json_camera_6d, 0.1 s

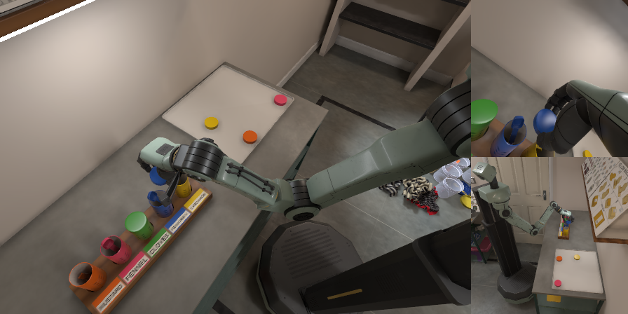R -216 47 716, -19 45 87, -77 -62 15, 52, tips 19 20 149, 31 91 150, 8 91 149, -14 52 68. Base. Camera 822, 4 -56 -83
{"arm": {"position": [-0.216, 0.047, 0.716], "rotation": [-0.608, 0.647, -0.460, -0.772, -0.618, 0.152], "gripper": 0.052, "thumb": [0.019, 0.020, 0.149], "index": [0.031, 0.091, 0.150], "middle": [0.008, 0.091, 0.149], "ring": [-0.014, 0.052, 0.068]}, "base": [0.000, 0.000, 0.000]}

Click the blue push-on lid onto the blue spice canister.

{"arm": {"position": [-0.220, 0.052, 0.719], "rotation": [-0.599, 0.650, -0.468, -0.778, -0.611, 0.147], "gripper": 0.037, "thumb": [0.023, 0.066, 0.134], "index": [0.029, 0.067, 0.144], "middle": [0.007, 0.068, 0.142], "ring": [-0.014, 0.052, 0.068]}, "base": [0.000, 0.000, 0.000]}
